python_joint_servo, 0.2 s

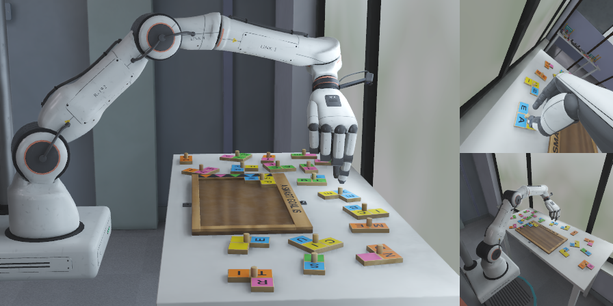R joints -15 41 62 -70 107 76, 729 44 61, 0 0 -100, 0 -100 0, 8, tips 21 45 177, 22 87 178, 9 62 105, -14 57 94, -30 55 84. Torso joints 304. Base. Camera 384 -1474 448, 6 97 -22, 100 -6 0
arm.servo_j([-0.267, 0.711, 1.085, -1.217, 1.873, 1.322])
arm.gripper.move(0.008)
arm.move_thumb(0.021, 0.045, 0.177)
arm.move_index(0.022, 0.087, 0.178)
arm.move_middle(0.009, 0.062, 0.105)
arm.move_ring(-0.014, 0.057, 0.094)
arm.move_little(-0.030, 0.055, 0.084)
torso.move(0.304)
base.move(0.000, 0.000, 0.000)

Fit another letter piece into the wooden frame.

arm.servo_j([-0.267, 0.708, 1.092, -1.215, 1.864, 1.334])
arm.move_index(0.021, 0.088, 0.178)
